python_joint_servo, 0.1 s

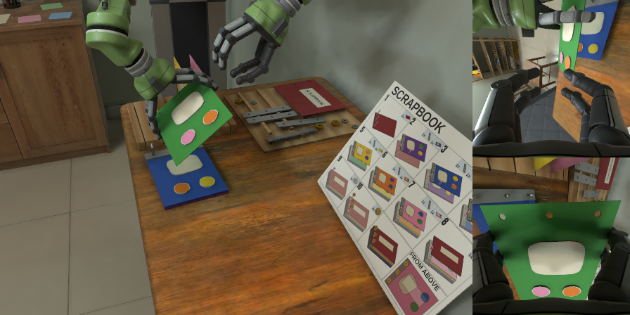R joints -2 31 36 27 79 -125 -53, 607 -36 176, -15 56 -82, -20 79 58, 126, tips 18 -86 138, 18 86 138, -18 86 138, -18 -87 138. L joints 3 39 42 24 82 -114 -34, 707 60 320, 17 -69 -71, -18 68 -71, 36, tips 18 27 146, 18 -25 147, -18 -26 147, -18 25 147. Torso joints 739. Base. Camera 1463 -29 654, -80 11 -59, 13 99 0
right.servo_j([-0.038, 0.534, 0.631, 0.479, 1.380, -2.186, -0.932])
right.gripper.move(0.126)
right.move_thumb(0.018, -0.086, 0.138)
right.move_index(0.018, 0.086, 0.138)
right.move_middle(-0.018, 0.086, 0.138)
right.move_ring(-0.018, -0.087, 0.138)
left.servo_j([0.061, 0.680, 0.736, 0.421, 1.431, -1.993, -0.589])
left.gripper.move(0.036)
left.move_thumb(0.018, 0.027, 0.146)
left.move_index(0.018, -0.025, 0.147)
left.move_middle(-0.018, -0.026, 0.147)
left.move_ring(-0.018, 0.025, 0.147)
torso.move(0.739)
base.move(0.000, 0.000, 0.000)

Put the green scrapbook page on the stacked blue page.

right.servo_j([-0.081, 0.467, 0.633, 0.563, 1.212, -2.139, -0.942])
right.move_thumb(0.018, -0.060, 0.147)
right.move_index(0.018, 0.049, 0.149)
right.move_middle(-0.018, 0.046, 0.149)
right.move_ring(-0.018, -0.046, 0.149)
left.servo_j([0.066, 0.953, 0.453, 0.323, 1.331, -1.855, -0.693])
left.gripper.move(0.040)
left.move_thumb(0.018, 0.028, 0.146)
left.move_index(0.018, -0.028, 0.147)
left.move_middle(-0.018, -0.028, 0.147)
left.move_ring(-0.018, 0.028, 0.147)
